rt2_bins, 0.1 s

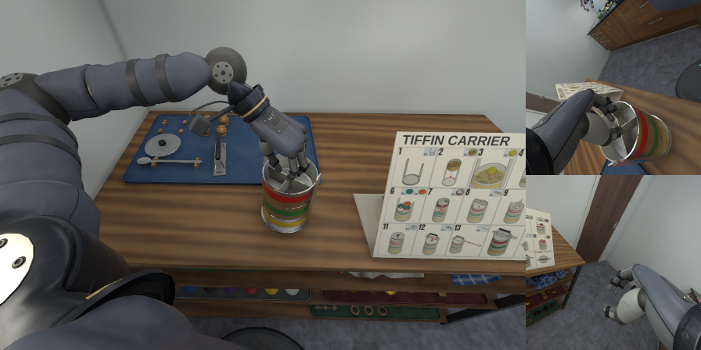R 208 -550 323, 35 -1 -94, 80 -52 30, 26, tips 15 26 124, 24 67 125, 6 67 125, -10 40 66, -21 39 59. L 424 160 191, 17 -9 -98, 8 99 -8, 16, tips 15 -32 125, 24 -63 126, 7 -62 125, -9 -40 66, -22 -39 59. Head 30 49. Camera 118 39 546, 57 33 -75, 50 -87 0

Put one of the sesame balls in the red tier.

0 128 128 128 128 128 128 186 128 128 128 128 128 128 128 128 128 128 128 128 128 128 128 131 135 137 128 129 134 213 128 128 128 128 128 128 128 128 128 128 128 128 128 128 128 128 128
